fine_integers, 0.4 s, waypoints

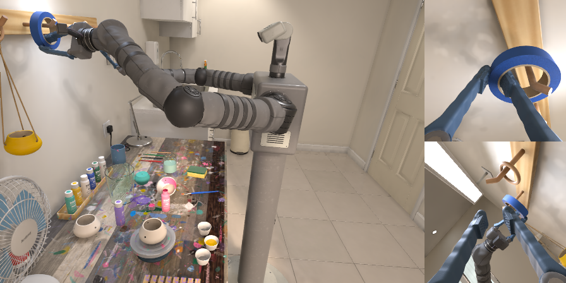R 728 -1 630, 32 75 58, 75 18 -64, 26. L 790 266 645, 98 -17 -13, 3 -50 86, 16. Camera 184 1088 714, 7 -92 -39, -99 -10 5
72779,-115,63003,-9817,-1310,-9890,2626,78987,26590,64545,17356,8210,13691,1575

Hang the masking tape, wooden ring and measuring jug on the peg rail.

72751,-90,63020,-9816,-1316,-9889,2626,79705,26472,62948,17334,8215,13704,33
